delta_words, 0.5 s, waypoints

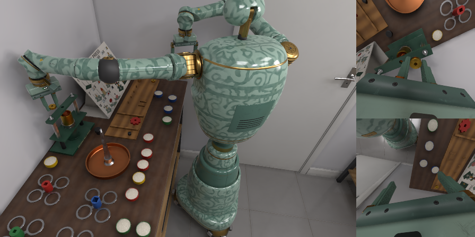R 54 578 1137, 1 100 0, -96 1 -27, 110. L -511 639 765, 1 100 2, -76 2 -65, 28. Base. Camera 892, 3 67 74, 100 -4 0

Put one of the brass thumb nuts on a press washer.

R right 0 tipaway 0 L left 6 up 1 near 5 tipaway 0 close 28 B500500500
